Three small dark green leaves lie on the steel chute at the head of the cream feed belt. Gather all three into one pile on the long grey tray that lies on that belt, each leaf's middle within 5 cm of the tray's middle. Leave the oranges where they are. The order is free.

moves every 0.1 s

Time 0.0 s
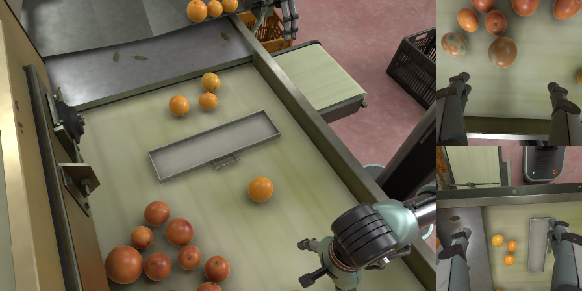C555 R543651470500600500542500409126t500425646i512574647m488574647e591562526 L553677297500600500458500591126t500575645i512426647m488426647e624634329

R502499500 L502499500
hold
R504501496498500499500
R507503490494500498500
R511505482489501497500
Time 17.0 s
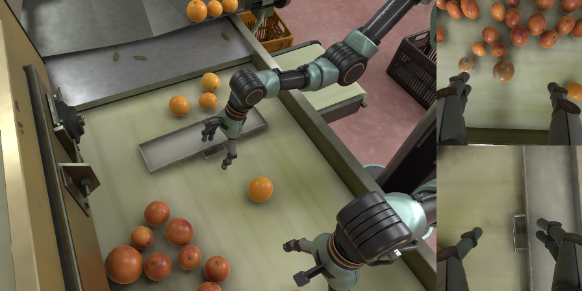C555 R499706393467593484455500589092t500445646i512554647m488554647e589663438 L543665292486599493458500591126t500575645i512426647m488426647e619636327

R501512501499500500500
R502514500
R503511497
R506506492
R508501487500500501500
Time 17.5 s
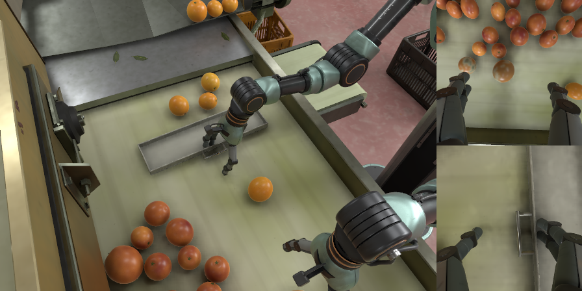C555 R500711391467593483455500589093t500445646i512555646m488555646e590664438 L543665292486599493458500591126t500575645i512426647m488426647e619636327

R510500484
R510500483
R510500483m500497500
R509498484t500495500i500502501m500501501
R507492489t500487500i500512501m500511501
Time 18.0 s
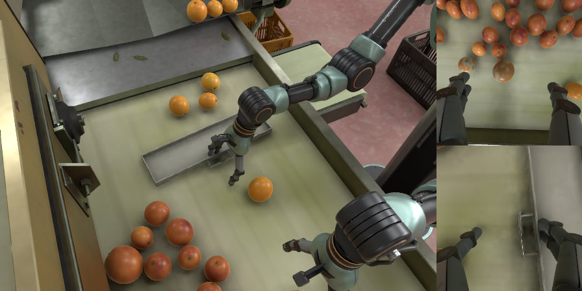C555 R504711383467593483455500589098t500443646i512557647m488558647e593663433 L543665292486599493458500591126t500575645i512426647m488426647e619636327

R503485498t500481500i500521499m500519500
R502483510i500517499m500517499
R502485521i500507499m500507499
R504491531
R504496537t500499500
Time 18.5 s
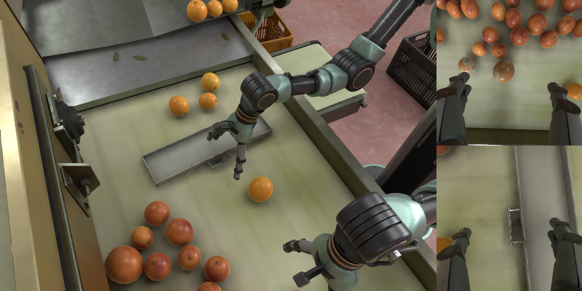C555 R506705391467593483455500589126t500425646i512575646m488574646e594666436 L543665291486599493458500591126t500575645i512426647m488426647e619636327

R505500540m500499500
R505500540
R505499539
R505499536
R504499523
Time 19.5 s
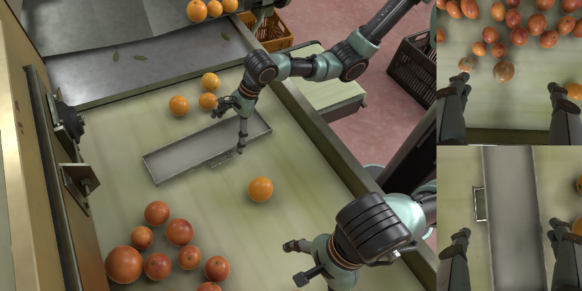C555 R508705411467593483455500589126t500425646i512574646m488574646e597673453 L543665291486599493458500591126t500575645i512426647m488426647e619636327

R497510506500496500500
R497514506500496500500
R499514504
R500512502500499500500
R501509501
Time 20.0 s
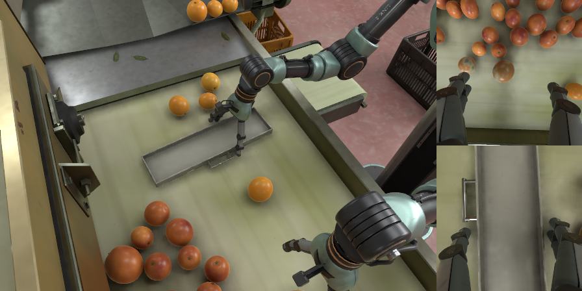C555 R507712413468593481450500587126t500425646i512574646m488574646e597674455 L543665292486599493458500591126t500575645i512426647m488426647e619636327

R501505500
R501501500
hold
Rt500504500i500495501m500495501
Rt500512500i500487501m500487501
Ri500488500
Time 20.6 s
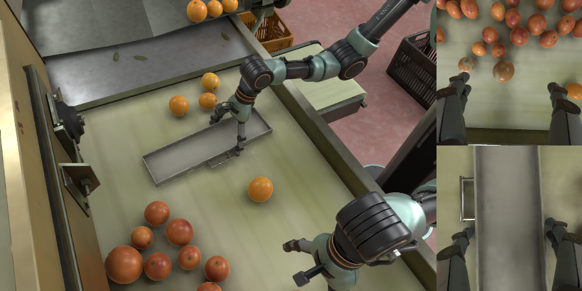C555 R507713413467593482450500587118t500432646i512566648m488570646e597674455 L543665292486599493458500591126t500575645i512426647m488426647e619636327

Rt500510499i500490499m500486500
Rt500507499i500491499m500486500
Rt500503500i500501500m500495501
Rt500509503i500490502m500490503
Rt500524504i500478503m500481504
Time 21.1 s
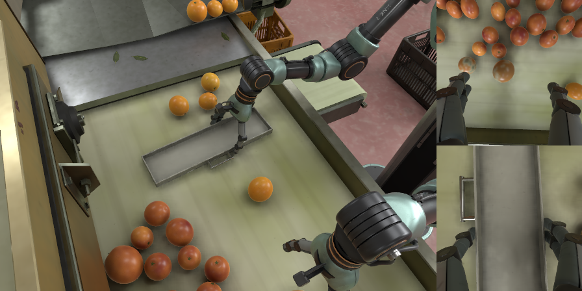C555 R507713413467593482450499587106t500439646i512562647m488563646e597674455 L543665292486599493458500591126t500575645i512426647m488426647e619636327

Rt500535501i500467501m500470503
hold
Rt500537498i500464499m500469501
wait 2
R502498499499500499500
R502494499
R501489499
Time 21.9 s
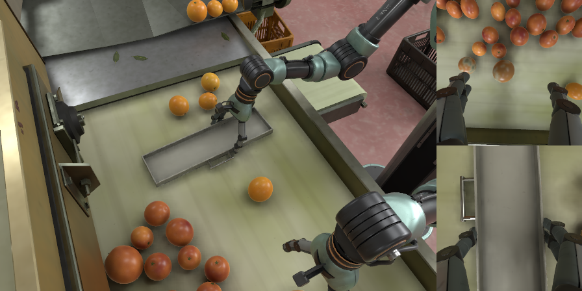C555 R507712413468593482451500587103t500440647i512560647m488561647e597674455 L542665292486599493458500591126t500575645i512426647m488426647e619636327

R501485500
R501484500499500500500
R501485500
R500489500
hold
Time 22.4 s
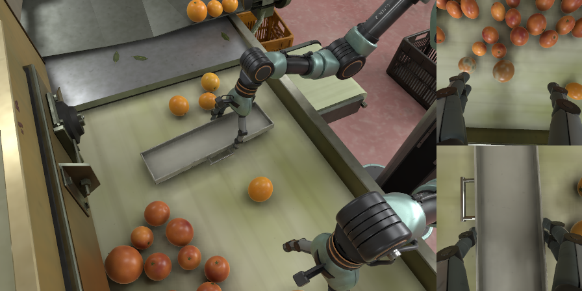C555 R507706412469593481451501587104t500440647i512560647m488560647e596673455 L543665292486599493458500591126t500575645i512426647m488426647e619636327

hold
R502499501
hold
R501496501
R500485500499500502500
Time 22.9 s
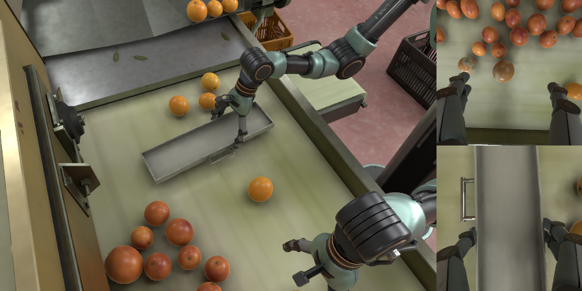C555 R507706413469593481451501587104t500440647i512560647m488560647e595673455 L543665292486599493458500591126t500575645i512426647m488426647e619636327

R500473500498500504500
R500465501497500505500
R499464504498500505500
R491469513501501503500
R483476523504502501500
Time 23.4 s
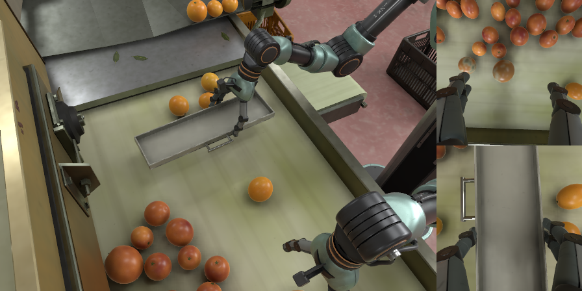C555 R505691415463590479451499587104t500440647i512560647m488560647e593671457 L543665292486599493458500591126t500575645i512426647m488426647e619636327

R475486532506504498500
R472493538507505496500
R472495542507505496500
R475493543506506496500
R478491543505506496500t500537498i500464499m500471501
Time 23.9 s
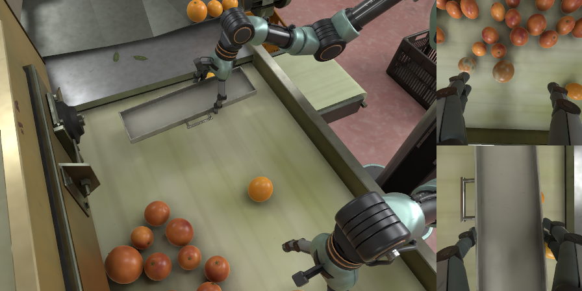C555 R491687434468594493458493590104t500440647i512560647m488560647e580662464 L542665292486599493458500591126t500575645i512426647m488426647e619636327

R479489545505507495500
R482488545505507495500
R485487545504507495500
R487486546503508496500
R489485547503508496500
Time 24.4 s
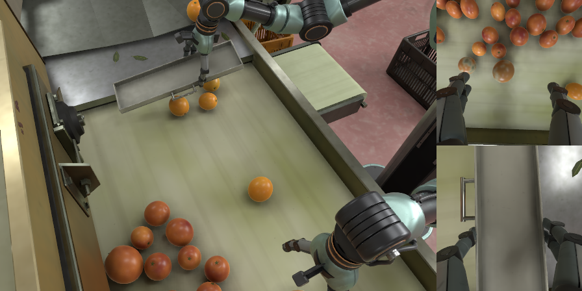C555 R482682457477597503468489594104t500440647i512560647m488560647e570650473 L542665292486599493458500591126t500575645i512426647m488426647e619636327

R492484548502509495500
R495483547501509495500
R497482548500509495500
R500484546499509495500
R503490545499509495500
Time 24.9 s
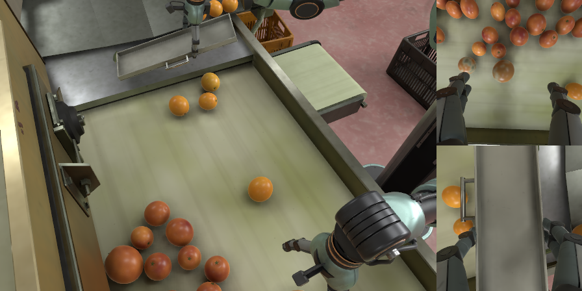C555 R479674482487599507483491598104t500440647i512560647m488560647e564637481 L542665292486599493458500591126t500575645i512426647m488426647e619636327

R504498540499508496500
R504512525499505498500
R503522509
R503522500
R502514498
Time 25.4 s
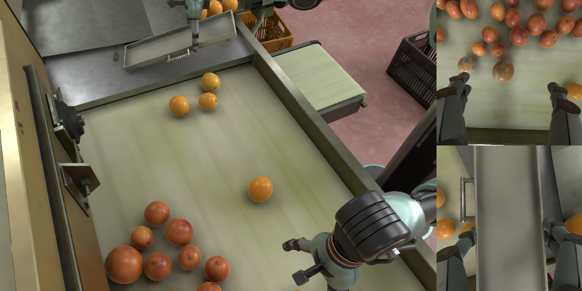C555 R480681494492600506490493599104t500440647i512560647m488560647e564635486 L542665292486599493458500591126t500575645i512426647m488426647e619636327

R502506499
hold
hold
hold
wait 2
R503498499
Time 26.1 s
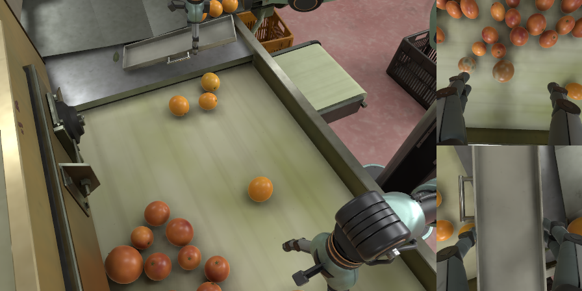C555 R480683493492599506490493599104t500440647i512560647m488560647e564636486 L542665292486599493458500591126t500575645i512426647m488426647e619636327

R503497498
R503497499500500499500
hold
Ri500463499m500472500
hold
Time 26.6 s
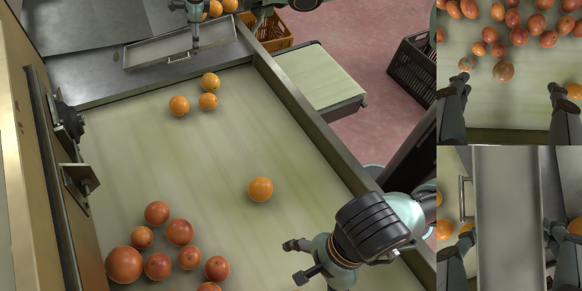C555 R480683493492600506490493599103t500439646i512560647m488560647e564635485 L542665292486599493458500591126t500575645i512426647m488426647e619636327

R505498501
R510498503500499500500
R515499505500498500500
R517498507500497500500
R519498507500497500500
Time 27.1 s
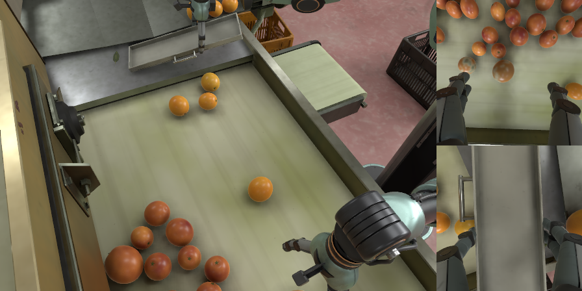C555 R485683496492599506487493599103t500439646i512560647m488560647e568640490 L542665292486599493458500591126t500575645i512426647m488426647e619636327

R522499508500497500500
R523500507500497500500
R524501507500497501500
R525501505
R526501503499499500500
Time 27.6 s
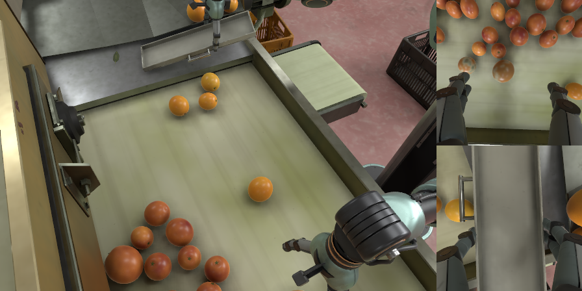C555 R497684499490599506483492598103t500439646i512560647m488560647e578646504 L542665292486599493458500591126t500575645i512426647m488426647e619636327

R525499501
R525499501
R525498500500500499500
R524496500501500498500
R524494500500500497500
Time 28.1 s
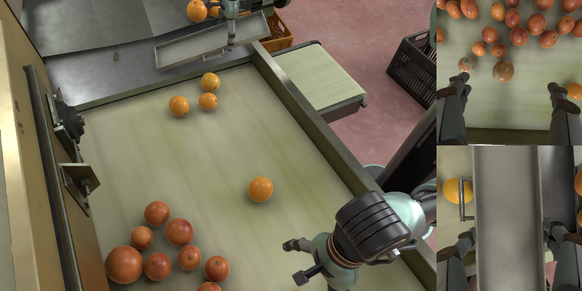C555 R508684499492599506482492598103t500439646i512560647m488560647e588644517 L542665292486599493458500591126t500575645i512426647m488426647e619636327

R524493501500500497500
R524491502500500497500m500474500
R524490502501500496500
R523488502501501494500
R522488502501501494500
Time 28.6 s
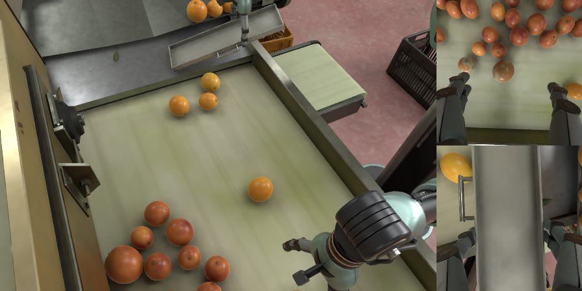C555 R519680500498600507482493598103t500439646i512560647m488560647e593635526 L543665292486599493458500591126t500575645i512426647m488426647e619636327

R522488501501501494500
R523488501501501494500
R523488499501502494500
R523489496501504495500
R522489493500505495500
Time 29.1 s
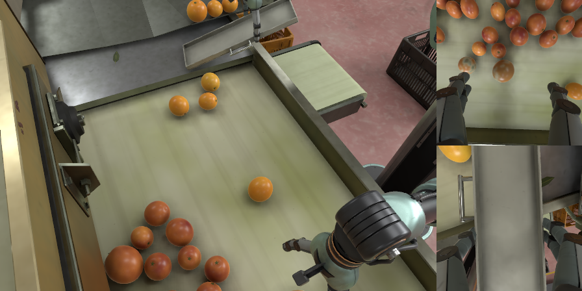C555 R530675499508599509486492599103t500439646i512560647m488560647e595625532 L542665292486599493458500591126t500575645i512426647m488426647e619636327

R522489491500506495500
R521490490500506494500
R521490490501506494500
R521490490500507495500
R521490490500507495500
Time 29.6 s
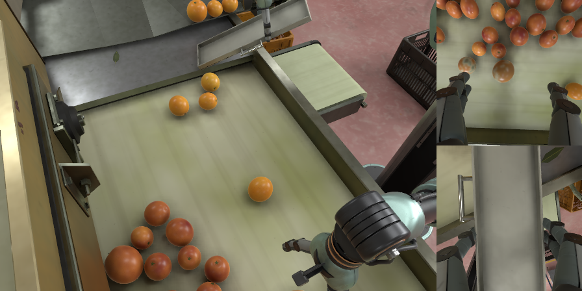C555 R540670493518598508496493600103t500439646i512560647m488560647e595620534 L542665292486599493458500591126t500575645i512426647m488426647e619636327

R518491492500505495500
hold
hold
hold
R503499501
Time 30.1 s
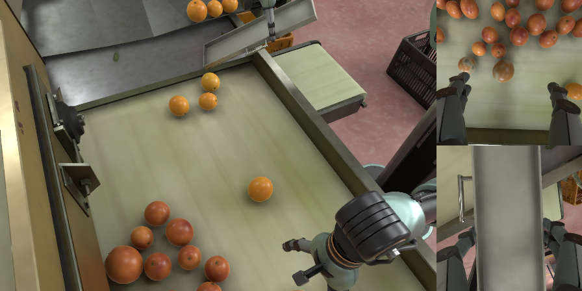C555 R543669492522597507499493600103t500439646i512560647m488560647e595619534 L542665292486599493458500591126t500575645i512426647m488426647e619636327

hold
hold
R499496500500500503500
R493494500500500506500
R484495500500499510500
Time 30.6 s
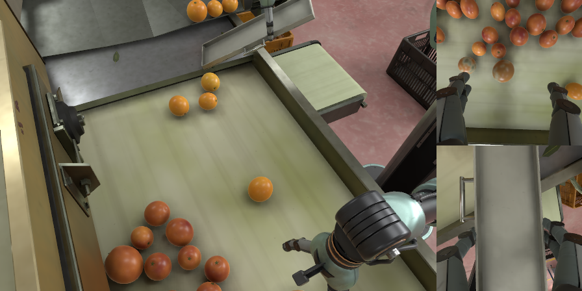C555 R540668492517598507499493600103t500439646i512560647m488560646e595616534 L542665292486599493458500591126t500575645i512426647m488426647e619636327

R476500500500499512500
R469504499499499514500
R464507498499499514500
R458509498500498514500
R454512497500498513500
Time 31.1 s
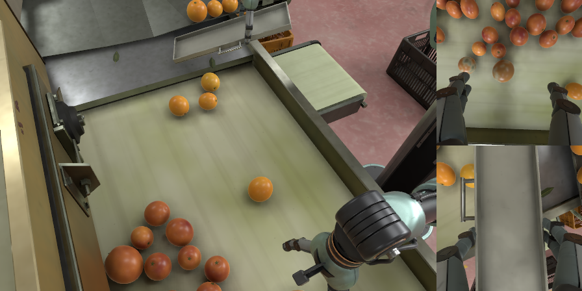C555 R521672491494600506498494600104t500439646i512560647m488560646e592632527 L542665292486599493458500591126t500575645i512426647m488426647e619636327

R452512497500499512500
R450513498500499511500
R447512498501499510500
R446511497501499509500
R447511496500499509500
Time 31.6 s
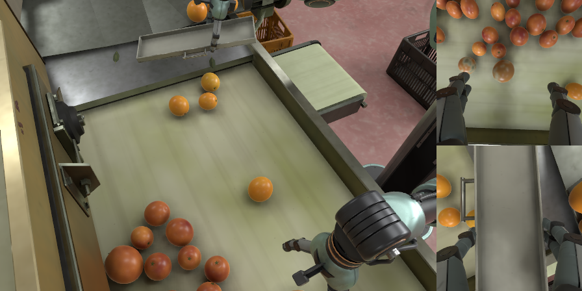C555 R493679490478597506498494600104t500439646i512560647m488560646e581647506 L542665292486599493458500591126t500575645i512426647m488426647e619636327

R449512497500498509500
R453514498501498509500
R457515498501499508500
R466515498500500507500t500537498i500462499
R476514499500500505500
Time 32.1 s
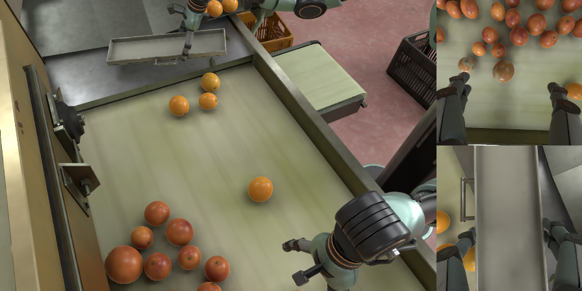C555 R471687489467594505496493600103t500439646i512560647m488560646e570644489 L542665292486599493458500591126t500575645i512426647m488426647e619636327

R488513500500500502500
R496511500500500499500
R499509499500500497500
R500507499501500497500
R500505499501501497500
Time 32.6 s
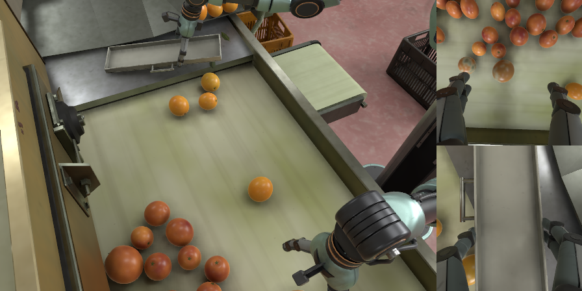C555 R468694489471596506496493600103t500439646i512559647m488559646e565639483 L542665292486599493458500591126t500575645i512426647m488426647e619636327

R501504498500501497500
R501501499500500498500
hold
R503498500
hold
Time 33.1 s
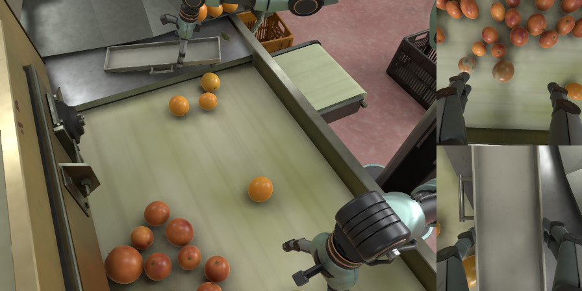C555 R467695489473596506496493600103t500439646i512559647m488559646e563635480 L542665292486599493458500591126t500575645i512426647m488426647e619636327

hold
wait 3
R503497500
hold
hold
hold
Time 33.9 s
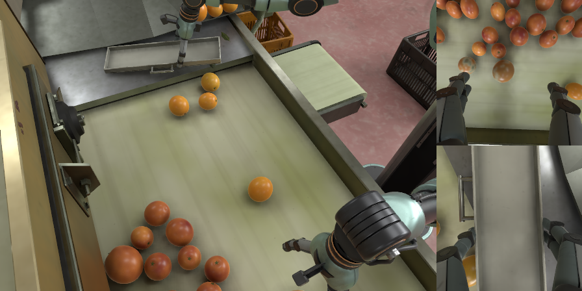C555 R467695489473596506496493600103t500439646i512559647m488559646e563636481 L542665292486599493458500591126t500575645i512426647m488426647e619636327

R508496499500500498500
R513493498500501497500
R516492498500501497500
R516493499500500497500
R515493500500500497500
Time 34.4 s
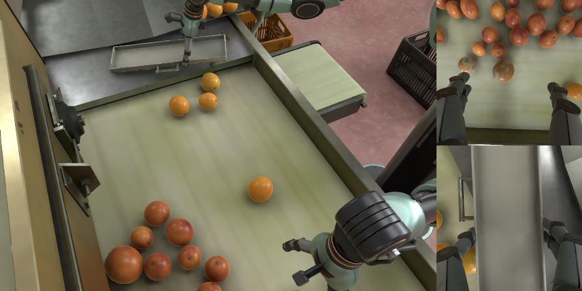C555 R473692489477597506496493600103t500439646i512559647m488559646e566640483 L542665292486599493458500591126t500575645i512426647m488426647e619636327

R515492500500500496500
R517491500500500496500
R520490500500500496500
R523490501500501496500
R524491502500501496500
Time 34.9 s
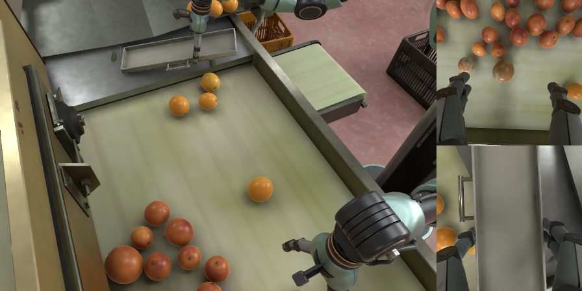C555 R482689489484598506496493600103t500439646i512559647m488559646e570645488 L542665292486599493458500591126t500575645i512426647m488426647e619636327

R524492503500500496500
R524493502500500497500
R524495502
R524497503
R525498503500500499500
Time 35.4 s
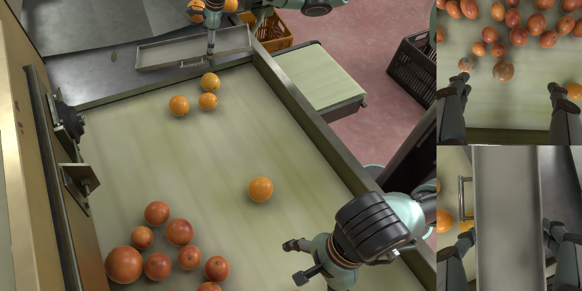C555 R494687490486599507496493600103t500439646i512559647m488559646e577649498 L542665292486599493458500591126t500575645i512426647m488426647e619636327

R526498503
R525497502499500498500
R525496502
R525495502500500498500
R525494503500500497500m500476500
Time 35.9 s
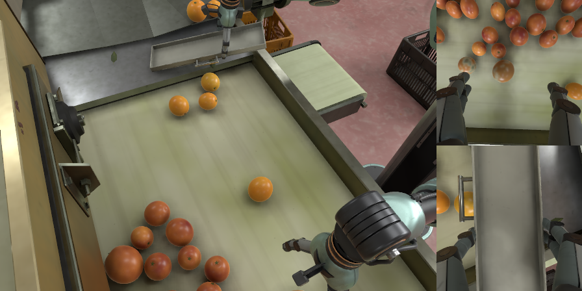C555 R506686491489599507496493600103t500439646i512559647m488559646e585649510 L542665292486599493458500591126t500575645i512426647m488426647e619636327

R524492502500500496500
R523491501500501496500
R523492501500501496500
R524492501500500496500
R524492500500500496500
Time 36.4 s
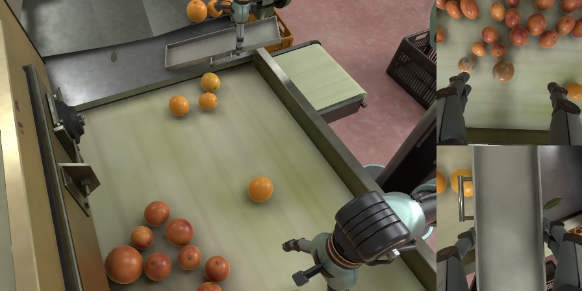C555 R516683492495600507496493600104t500439646i512559647m488559646e591643519 L542665292486599493458500591126t500575645i512426647m488426647e619636327

R524492500500500497500
R524492500500501496500
R524491500500501495500
R523489499500500495500
R523489500500500495500
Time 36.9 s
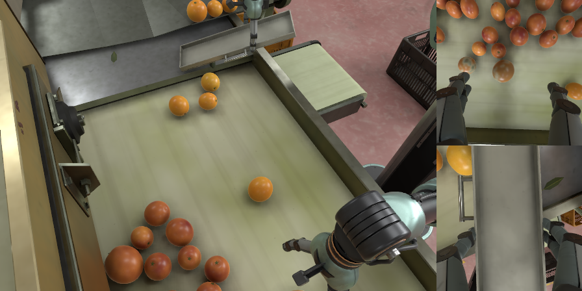C555 R529678492502600507496493600104t500439646i512559647m488559646e594633528 L542665292486599493458500591126t500575645i512426647m488426647e619636327

R523489500500501494500
R521489500500501494500
R515492500
hold
hold
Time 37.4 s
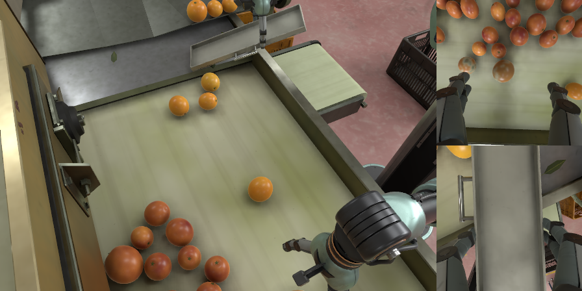C555 R535675492508599507496493600104t500439646i512559647m488559646e596622533 L543665292486599493458500591126t500575645i512426647m488426647e619636327

hold
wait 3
R502499501
hold
hold
hold
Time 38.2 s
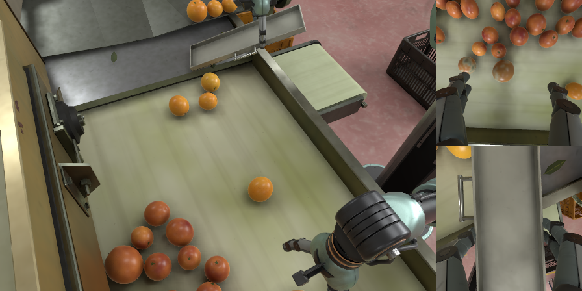C555 R535676492508599507496493600104t500439646i512559647m488559646e596622533 L542665292486599493458500591126t500575645i512426647m488426647e619636327

R495494500500499502500
R485491499501499505500
R476493499501499508500
R469496499500499510500
R463497499500498510500
